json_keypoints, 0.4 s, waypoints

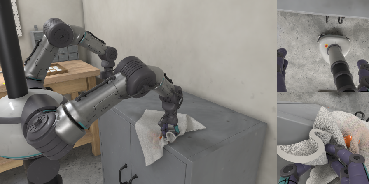R 425 -139 916, 5 0 -100, -35 93 -1, 0, tips 0 -7 95, 8 7 95, -8 1 97. L 343 171 1014, 0 0 -100, 0 -100 0, 83, tips 0 50 96, 8 -49 97, -8 -49 97. Camera -62 -667 1351, 52 78 -34, 83 -56 -1
{"right": {"points": [419.8, -139.8, 1035.5, 428.7, -148.6, 915.7, 421.6, -129.9, 915.5], "thumb": [0.0, -6.6, 94.7], "index": [7.6, 6.9, 95.3], "middle": [-7.6, 1.1, 97.4]}, "left": {"points": [342.5, 170.7, 1133.9, 342.6, 119.1, 1013.9, 342.5, 222.3, 1013.9], "thumb": [0.0, 50.0, 96.0], "index": [7.6, -49.4, 96.7], "middle": [-7.6, -49.3, 96.7]}}

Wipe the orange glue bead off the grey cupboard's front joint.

{"right": {"points": [418.8, -128.4, 1033.2, 427.3, -136.3, 913.3, 420.2, -117.6, 913.3], "thumb": [0.0, 23.7, 66.3], "index": [7.6, -18.1, 78.3], "middle": [-7.6, -28.4, 72.0]}, "left": {"points": [342.8, 170.8, 1133.8, 342.8, 119.2, 1013.8, 342.7, 222.4, 1013.8]}}
